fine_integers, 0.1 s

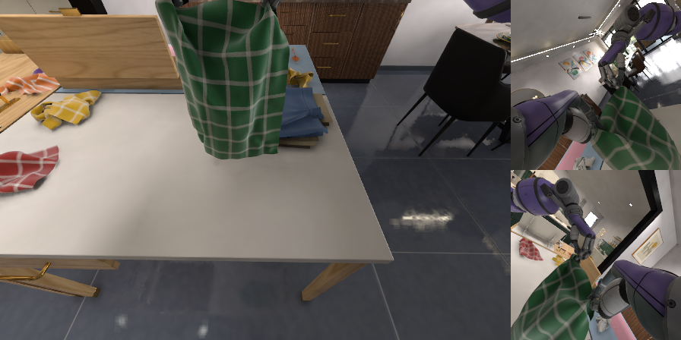R 596 -26 1183, 30 29 -91, 49 77 41, 0, tips 15 42 123, 21 52 126, 3 48 124, -12 47 121. L 596 135 1182, 33 -27 -91, -54 74 -41, 0, tips 13 -60 116, 22 -54 124, 3 -55 125, -13 -51 122. Base. Head 0 50. Camera 180 0 1248, 64 0 -77, 0 -100 0
59619,-2647,118285,8262,27548,5454,0,1483,4180,12311,2148,5227,12624,258,4820,12430,-1235,4657,12125,59580,13536,118230,-9223,27103,-5365,0,1282,-5988,11559,2218,-5355,12428,288,-5463,12454,-1266,-5090,12203,0,0,0,-15,8721

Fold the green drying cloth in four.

59763,-1797,118299,8272,27526,5474,0,2012,7493,10481,1847,2620,11321,481,3914,11935,-1237,4661,12129,59827,14430,118215,-9027,27257,-5318,0,1953,-7231,10742,1971,-3609,11530,464,-4600,12027,-1266,-5083,12203,-2,22,0,4,8694
